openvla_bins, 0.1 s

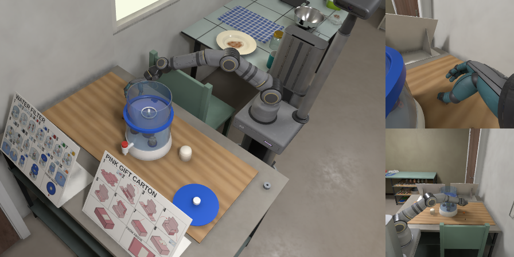R -291 -149 1644, -28 95 17, -96 -29 5, 39, tips 13 14 105, 20 65 105, 5 65 105. Base. Camera 1317, 11 -65 -75

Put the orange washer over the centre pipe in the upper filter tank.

122 134 139 123 131 132 124 128 128 128 128 128 128 128 128 128 128 128 128
